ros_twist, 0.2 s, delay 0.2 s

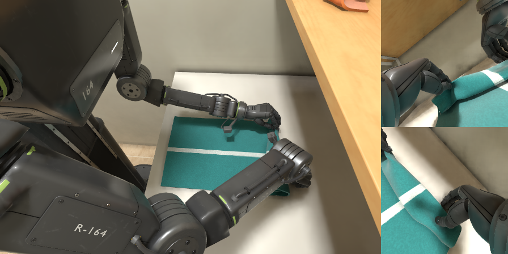R 552 -11 817, -17 6 -98, 97 19 -16, 30, tips 13 18 104, 18 61 105, 3 60 105, -11 61 102, -23 63 91. L 535 144 855, 75 -16 -64, -65 3 -76, 0, tips 14 -33 104, 18 -41 105, 2 -41 107, -10 -38 102, -23 -40 92. Base. Camera 319 -258 1390, -11 57 -81, 99 12 -5

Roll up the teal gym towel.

right_twist: {linear: {x: 0.000, y: 0.000, z: 0.000}, angular: {x: 0.00, y: 0.00, z: 0.00}}
right_gripper: {position: 0.019}
right_thumb: {thumb_x: 0.000, thumb_y: 0.000, thumb_z: 0.000}
right_index: {index_x: 0.000, index_y: -0.012, index_z: 0.000}
right_middle: {middle_x: 0.000, middle_y: -0.012, middle_z: 0.000}
right_ring: {ring_x: 0.000, ring_y: -0.013, ring_z: 0.000}
right_little: {little_x: -0.001, little_y: -0.009, little_z: 0.000}
left_twist: {linear: {x: 0.000, y: 0.000, z: 0.000}, angular: {x: 0.00, y: 0.00, z: 0.00}}
left_gripper: {position: 0.000}
left_thumb: {thumb_x: 0.000, thumb_y: 0.000, thumb_z: 0.000}
left_index: {index_x: 0.000, index_y: 0.000, index_z: 0.000}
left_middle: {middle_x: 0.000, middle_y: 0.000, middle_z: 0.000}
left_ring: {ring_x: 0.000, ring_y: 0.000, ring_z: 0.000}
left_little: {little_x: 0.000, little_y: 0.000, little_z: 0.000}
cmd_vel: {linear: {x: 0.000, y: 0.000}, angular: {z: 0.00}}
